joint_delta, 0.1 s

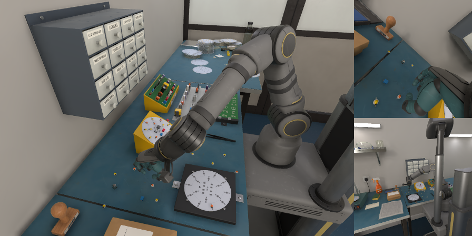R joints -9 23 40 105 -61 53 96, 451 252 32, -1 0 -100, 97 -25 -1, 12, tips 15 22 90, 14 57 92, 5 36 62. Torso joints 367. Base. Camera 300 583 488, 18 -80 -58, -97 -22 1

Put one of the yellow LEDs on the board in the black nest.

R551540498456485407350501t500500500m500499500 B500500500
